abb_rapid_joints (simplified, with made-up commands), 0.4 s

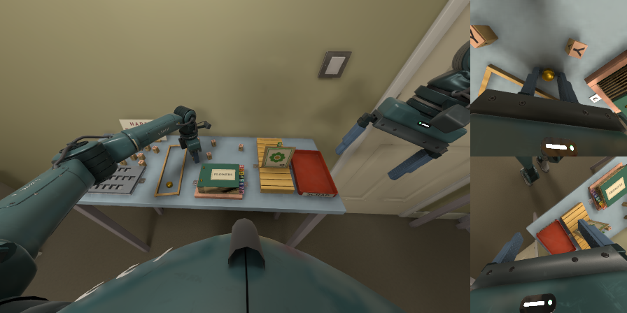R joints 76 71 -53 118 -70 104 -108, 358 -276 1116, -6 25 -97, 37 90 22, 110. L joints 68 24 -75 56 -110 84 151, 587 207 864, -1 1 -100, -86 -51 0, 37. Torso joints 442. Base. Head 3 46. Camera 110 4 1371, 70 3 -72, 5 -100 0
T_ROB_R: MoveAbsJ [75.6,70.8,-53.1,117.7,-70.3,103.8,-107.5], v10, fine, tool0;
T_ROB_R: g_MoveTo 110.0;
T_ROB_L: MoveAbsJ [68.0,24.0,-74.7,55.6,-110.2,84.2,150.7], v10, fine, tool0;
T_ROB_L: g_MoveTo 37.5;
Set_torso [441.6];
Set_base [0.0,0.0,0.0];
Set_head [2.9,45.9];

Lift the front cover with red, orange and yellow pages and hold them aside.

T_ROB_R: MoveAbsJ [90.4,55.7,-74.4,111.9,-68.6,93.5,-79.0], v300, fine, tool0;
T_ROB_L: MoveAbsJ [68.5,24.2,-75.6,55.7,-109.4,83.9,150.9], v10, fine, tool0;
Set_torso [440.7];
Set_head [2.8,45.9];
